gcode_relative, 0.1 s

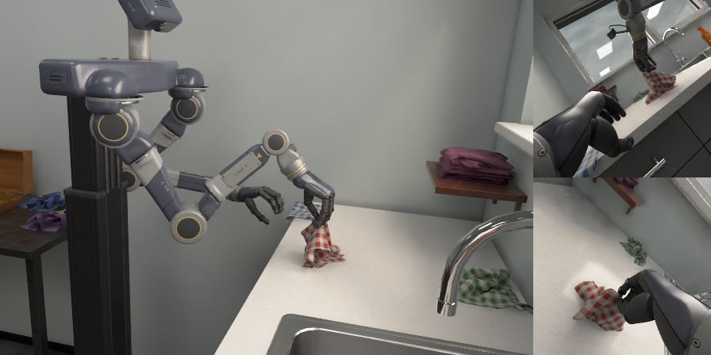R 550 -26 1026, 4 1 -100, 100 8 4, 0, tips 17 50 119, 23 60 125, 5 38 121, -12 47 122, -28 49 110. L 375 186 947, 72 -26 -64, -60 22 -77, 39, tips 15 -20 124, 21 -74 125, 4 -74 125, -13 -75 122, -28 -77 109. Base. Camera 690 -1188 1442, -23 94 -25, 97 25 5

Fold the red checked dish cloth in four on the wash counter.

T1 G91 G1 X-1.5 Y7.6 Z-4.0 A-0.1 B0.4 C-1.3 S0.0
